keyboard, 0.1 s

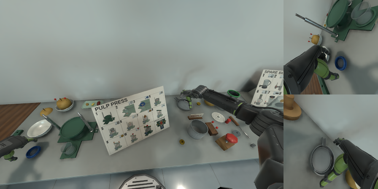R 363 569 534, 19 98 2, -11 0 99, 96, tips 15 -30 113, 21 123 113, 4 124 114, -13 124 110, -28 118 92. L -619 556 171, -31 94 11, -33 0 -94, 52, tips 15 -1 125, 15 -93 126, 6 -44 74, -10 -41 66, -21 -39 60. Base. Camera 627, 0 68 73, 100 0 0

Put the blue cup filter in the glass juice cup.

R> r1 L> d1 f7 w1 l1
